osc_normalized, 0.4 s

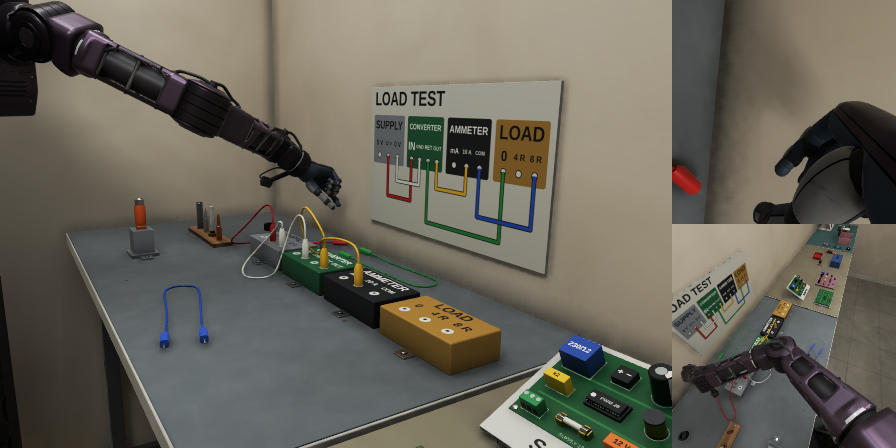R 479 -566 100, -2 -65 -76, 100 -2 0, 13, tips 13 21 104, 13 58 105, 6 36 63, -8 34 55, -18 33 50. Base. Camera -748 -1009 337, 92 33 -21, 34 -94 0

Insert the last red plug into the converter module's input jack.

[-0.019, -0.028, -0.192, 0.033, -0.004, 0.252, 0.68, 0.000, 0.000, 0.000, 0.000, 0.000, 0.000, 0.000, 0.000, 0.000, 0.000, 0.000, 0.000, 0.000, 0.000, 0.000, 0.000, 0.000, 0.000]
